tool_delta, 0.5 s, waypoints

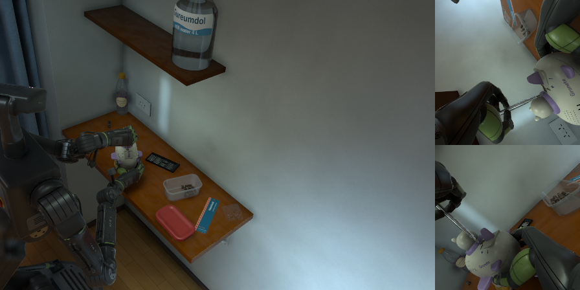R -226 1191 1292, -30 11 95, 96 3 29, 73, tips 16 3 125, 21 92 126, 4 90 125, -12 85 121, -28 104 102. L -222 1032 1311, 15 17 98, -99 -5 16, 0, tips 16 -38 106, 19 -53 107, 7 -45 63, -10 -44 55, -23 -42 50. Base. Camera 1271, 9 62 78, 99 -14 0

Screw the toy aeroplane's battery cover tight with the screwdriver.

R499501500500500500485t504554487i498463495m501480497r500500500l500501499 L502501501496500499500t504490496i505519485m500499500r500499499l501500500 B500500500
